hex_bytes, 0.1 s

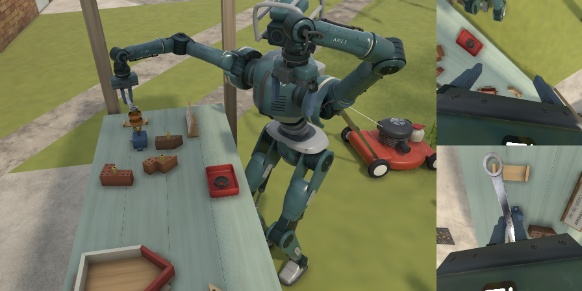R -431 741 1427, -1 100 0, 91 0 41, 17. L 183 485 878, 0 100 0, 63 0 -77, 110. Base. Camera 919, -2 57 82, 100 4 0

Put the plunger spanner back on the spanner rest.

80180D80180D7FE819FEB800800800800800800000800800800
